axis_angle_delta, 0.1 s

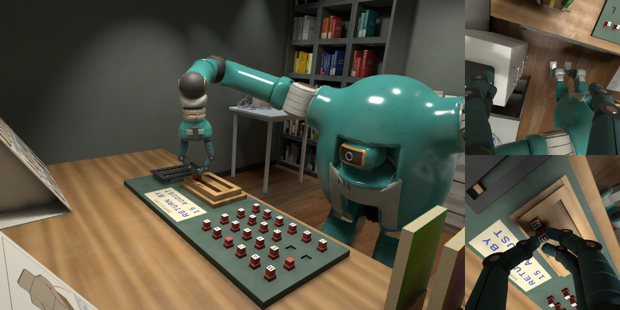R 417 -372 82, -7 2 -100, -73 69 7, 3, tips 0 -11 145, 12 12 147, -12 6 145. L 329 277 321, 0 -1 -100, -1 -100 1, 126, tips 0 75 145, 12 -74 147, -12 -74 147. Base. Camera 1002 219 376, -75 -60 -29, -63 77 4

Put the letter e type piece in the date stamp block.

right position: -0.1 -0.1 -0.5; rotation: 0.26 0.58 -0.77 1.0; gripper: 0.0; thumb: 0.0 0.5 -0.2; index: 0.0 -0.7 -0.2; middle: 0.0 0.0 0.0
left position: 0.0 0.0 0.0
base: 0.0 0.0 0.0
